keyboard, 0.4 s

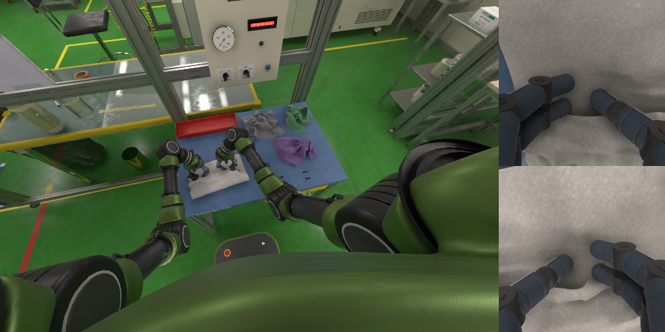R -113 813 415, 3 99 -14, 97 0 23, 14, tips 0 -16 146, 12 15 147, -12 15 147. L -256 812 367, 3 99 -14, 97 0 23, 14, tips 0 16 145, 12 -15 146, -12 -15 146. Base. Camera 1634, 0 88 47, 100 0 0

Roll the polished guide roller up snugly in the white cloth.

R> d1 s2 L> d1 s4
